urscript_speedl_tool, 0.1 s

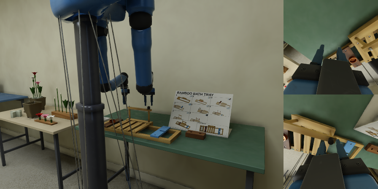R 44 322 1456, 0 100 0, 100 0 -3, 36. L -157 350 1669, 0 100 0, 16 0 -99, 44. Base. Camera 1306, 0 17 99, 100 2 0

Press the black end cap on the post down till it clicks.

speedl(in_tool([0.000, -0.001, 0.098, 0.00, 0.00, 0.00]), a=5) # right
rq_move(157) # right
speedl(in_tool([0.000, 0.000, 0.000, 0.00, 0.00, 0.00]), a=5) # left
rq_move(136) # left
set_base([0.000, 0.000, 0.00])
